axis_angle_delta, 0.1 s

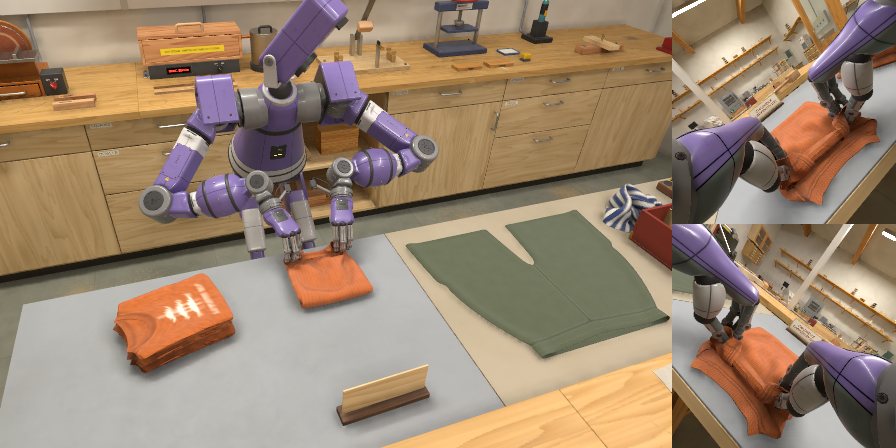R 447 -59 835, 29 8 -95, 92 25 30, 0, tips 14 39 124, 22 53 126, 4 54 126, -13 51 122. L 445 71 836, 29 -8 -95, -92 25 -30, 0, tips 14 -47 121, 20 -59 126, 4 -57 126, -13 -52 122. Base. Camera 1493 -324 1721, -76 28 -58, 33 94 2

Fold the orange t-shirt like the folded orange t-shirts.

right position: -0.4 0.0 0.0; rotation: -0.28 0.96 0.00 2.6; gripper: 3.5; thumb: 0.1 -2.0 0.0; index: -0.1 2.1 0.0; middle: 0.0 2.1 -0.1; ring: 0.0 2.3 0.1
left position: -0.5 0.0 -0.1; rotation: 0.23 0.97 -0.01 2.9; gripper: 3.7; thumb: 0.1 3.0 0.3; index: 0.1 -1.7 -0.1; middle: 0.0 -1.8 -0.1; ring: 0.0 -2.3 0.0
base: 0.0 0.0 0.0
